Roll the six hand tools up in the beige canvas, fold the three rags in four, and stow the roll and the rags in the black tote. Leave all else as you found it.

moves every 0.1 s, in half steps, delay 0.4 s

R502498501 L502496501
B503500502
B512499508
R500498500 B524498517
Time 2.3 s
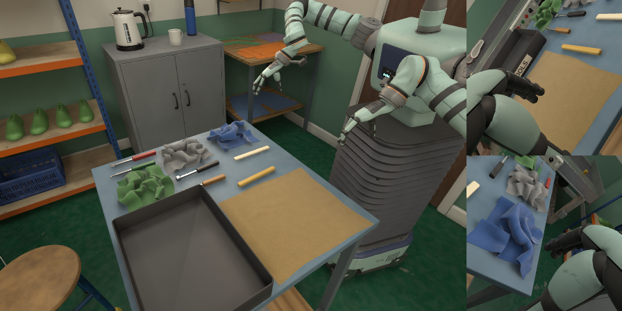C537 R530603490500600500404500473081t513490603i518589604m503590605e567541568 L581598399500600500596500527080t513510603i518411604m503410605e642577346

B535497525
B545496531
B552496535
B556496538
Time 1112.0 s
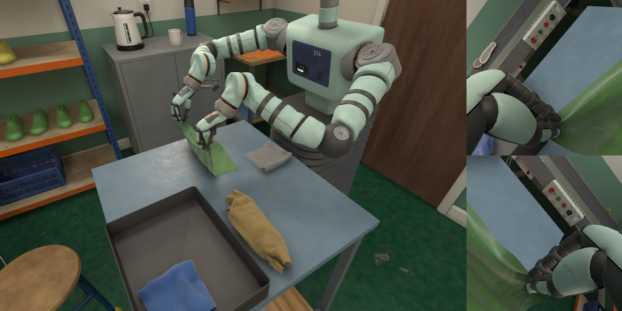C537 R448615451495600496420494440000t513531606i517543606m505543606e468581541 L473613409495600497588506546000t511468605i518458605m504459605e561592389

R471532482 L471532479501500498500
R471532482500500500500 L469532481
R471532482501500498500 L469532481501500498500
R471530482 L469532481
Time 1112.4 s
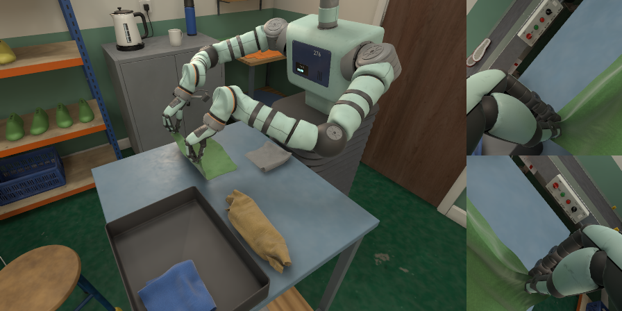C537 R442621447497600498420496440000t513531606i517543606m505543606e469583537 L467621405496600498588504547000t511468605i518458605m504459605e559593391

R471530482501500498500 L472532480
R473530483 L473530483501500498500
R476526485 L475526484
R481518488500500500500 L482520487
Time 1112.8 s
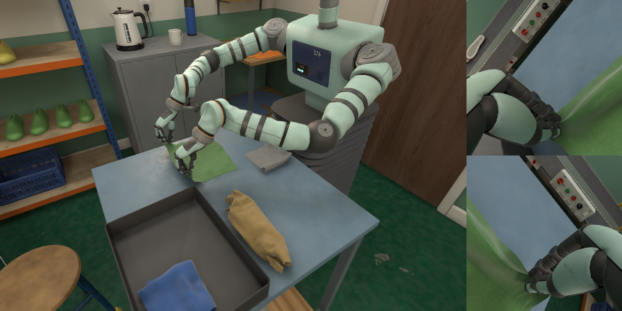C537 R435629443499600499420498440000t513531606i517543606m505543606e471586532 L460629400499600499589502546000t511468605i518458605m504459605e555593395

R488510493 L488510493
R497502498 L497504498500498500500
R502498501 L502498501
hold
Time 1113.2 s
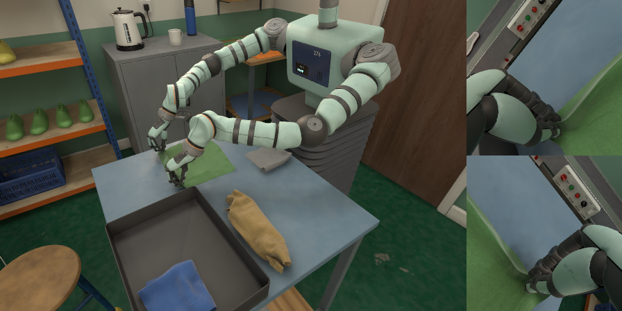C537 R429636439500600500420500440000t513531606i517543606m505543606e473587525 L453636396500600500589500546000t511468605i518458605m504459605e549592400

hold
R502502501 L504502500
R502506501 L503506499
L502504501
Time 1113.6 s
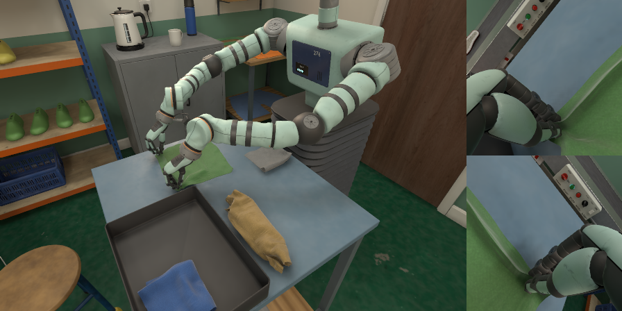C537 R428638438500600500420500440000t513531606i517543606m505543606e474588522 L452638395500600500588500547000t511468605i518458605m504459605e548591402

R503498502
hold
hold
R500498500t503533484 L500498500
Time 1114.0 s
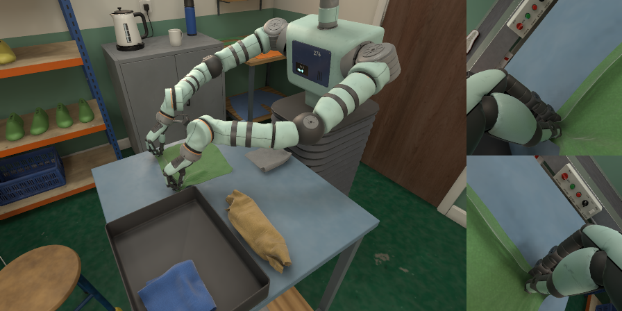C537 R427639438500600500420500440000t513531606i517543606m505543606e474588522 L452639395500600500588500547000t511468605i518458605m504459605e548592403

R499498497t502522490i499491495m499496496 L498498499t503482492i499510495m499501497
R498498496t500501497i500508499m498511499 L498498499t502502498i500490501m499487500
R497498498t500485499i501518501m499521500 L498498499t501516500i500480500m500480501
R499496497t500481499i501521500m499518500 L498496499t501520501i499479500m500483501
R499496497m500513500 L498494499i499485499m500487500
